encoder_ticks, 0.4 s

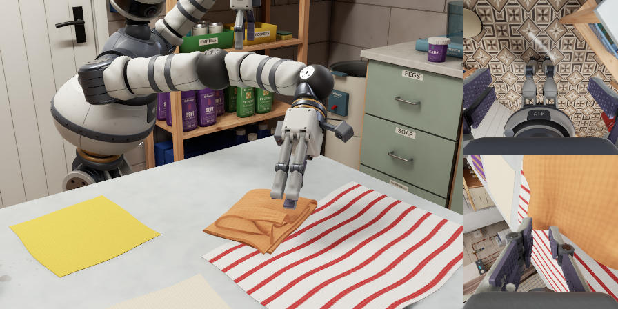R joints 121 3 -81 40 29 -66 165, 507 -606 66, -14 -78 -60, 24 57 -79, 22. L joints 157 7 85 76 -45 -102 71, 344 -8 196, 0 0 -100, 0 -100 0, 120. Torso joints 391. Camera 543 -1384 451, -15 91 -38, 99 16 -1
3422,2085,1125,2501,2375,1296,3925,22,3834,2133,3011,2909,1536,888,2855,120,391

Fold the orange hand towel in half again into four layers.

3448,2091,1141,2517,2389,1304,3897,34,3835,2133,3011,2910,1537,888,2856,120,391
